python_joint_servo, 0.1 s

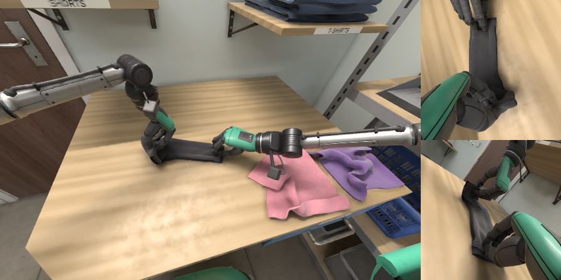R joints 120 66 -143 117 53 13 24, 484 -128 816, 28 42 -86, 46 73 50, 0, tips 15 45 122, 21 56 126, 4 54 125, -13 49 122, -27 51 109. L joints 97 28 -87 87 87 -85 -15, 512 71 859, -14 50 -85, -24 82 52, 4, tips 16 -38 123, 21 -56 125, 4 -57 125, -13 -52 122, -28 -53 109. Torso joints 188. Base. Head -12 36. Camera 168 -18 1233, 66 -17 -73, -21 -98 4
right.servo_j([2.099, 1.150, -2.492, 2.036, 0.917, 0.234, 0.418])
right.gripper.move(0.000)
right.move_thumb(0.015, 0.045, 0.122)
right.move_index(0.021, 0.056, 0.126)
right.move_middle(0.004, 0.054, 0.125)
right.move_ring(-0.013, 0.049, 0.122)
right.move_little(-0.027, 0.051, 0.109)
left.servo_j([1.685, 0.482, -1.524, 1.521, 1.519, -1.480, -0.257])
left.gripper.move(0.004)
left.move_thumb(0.016, -0.038, 0.123)
left.move_index(0.021, -0.056, 0.125)
left.move_middle(0.004, -0.057, 0.125)
left.move_ring(-0.013, -0.052, 0.122)
left.move_little(-0.028, -0.053, 0.109)
torso.move(0.188)
base.move(0.000, 0.000, 0.000)
head.move(-0.211, 0.630)

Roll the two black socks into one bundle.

right.servo_j([2.089, 1.147, -2.488, 2.031, 0.920, 0.233, 0.413])
right.gripper.move(0.001)
right.move_thumb(0.015, 0.038, 0.125)
right.move_index(0.021, 0.055, 0.126)
left.servo_j([1.702, 0.391, -1.554, 1.441, 1.509, -1.541, -0.287])
left.gripper.move(0.000)
left.move_thumb(0.017, -0.050, 0.119)
left.move_index(0.020, -0.048, 0.122)
left.move_middle(0.004, -0.053, 0.123)
